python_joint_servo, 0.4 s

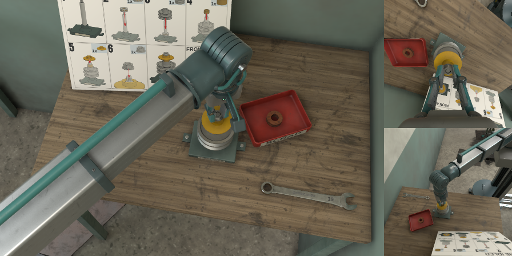R joints -53 94 171 171 0 -94 112, 536 635 171, 0 0 -100, -86 -50 0, 18. Torso joints 654. Base. Camera 548 203 1008, -7 42 -91, 99 17 0
arm.servo_j([-0.917, 1.639, 0.171, 0.171, 0.000, -1.641, 1.960])
arm.gripper.move(0.018)
torso.move(0.654)
base.move(0.000, 0.000, 0.000)

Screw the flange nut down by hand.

arm.servo_j([-0.917, 1.640, 0.171, 0.171, 0.002, -1.641, 2.856])
arm.gripper.move(0.014)
